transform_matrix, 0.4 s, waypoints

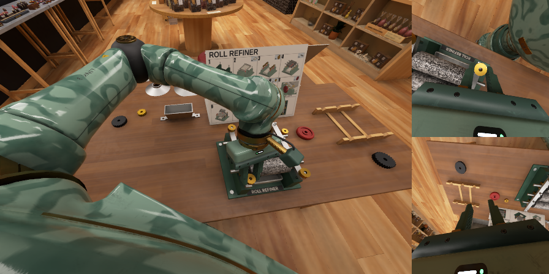R 523 -382 1147, 33 0 -94, -71 66 -25, 35. L 310 -30 959, -27 -25 -93, -68 73 0, 26. Base. Camera 149 29 1321, 53 23 -82, 40 -92 0
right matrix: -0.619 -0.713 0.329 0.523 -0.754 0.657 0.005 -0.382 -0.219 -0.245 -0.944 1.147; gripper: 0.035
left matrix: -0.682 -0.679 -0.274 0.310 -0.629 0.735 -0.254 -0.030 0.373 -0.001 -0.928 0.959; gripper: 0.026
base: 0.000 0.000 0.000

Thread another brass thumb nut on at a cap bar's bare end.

right matrix: -0.619 -0.713 0.329 0.523 -0.754 0.657 0.005 -0.381 -0.219 -0.245 -0.944 1.146
left matrix: -0.682 -0.679 -0.273 0.309 -0.629 0.734 -0.254 -0.031 0.373 -0.001 -0.928 0.956; gripper: 0.000
